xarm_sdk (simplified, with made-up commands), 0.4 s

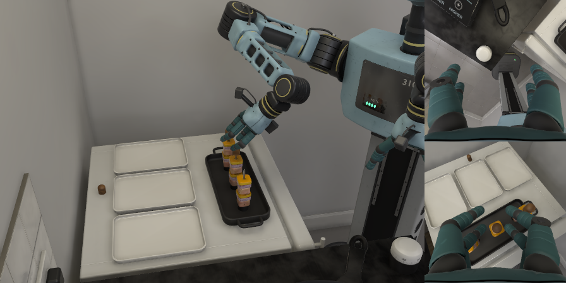R 420 -281 178, 28 -59 -75, -90 -43 0, 34, tips 19 -25 131, 19 25 131, -19 25 131, -19 -24 131. L 398 164 284, 0 0 -100, 0 -100 0, 112, tips 19 66 131, 19 -66 131, -19 -66 131, -19 66 131. Base. Camera 1164 384 837, -59 -59 -56, -70 71 -1
right.set_servo_cartesian([420.2, -281.1, 178.3, 179.9, -41.1, -64.3])
right.set_gripper_position(259)
right.move_thumb(18.6, -25.3, 130.9)
right.move_index(18.6, 24.9, 131.0)
right.move_middle(-18.6, 24.8, 131.0)
right.move_ring(-18.6, -24.2, 130.9)
left.set_servo_cartesian([398.3, 164.1, 283.8, -179.9, 0.1, 0.0])
left.set_gripper_position(850)
left.move_thumb(18.6, 66.1, 131.0)
left.move_index(18.6, -66.1, 131.1)
left.move_middle(-18.6, -66.1, 131.1)
left.move_ring(-18.6, 66.1, 131.0)
base.move(0.0, 0.0, 0.0)

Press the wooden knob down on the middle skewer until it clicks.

right.set_servo_cartesian([440.7, -273.3, 175.4, 179.8, -41.1, -64.3])
right.set_gripper_position(258)
right.move_thumb(18.6, -25.4, 130.8)
right.move_index(18.6, 25.0, 131.0)
right.move_middle(-18.6, 25.2, 131.1)
right.move_ring(-18.6, -24.9, 130.9)
left.set_servo_cartesian([398.7, 164.1, 283.6, -179.9, 0.1, 0.0])
base.move(0.1, 0.0, 0.0)
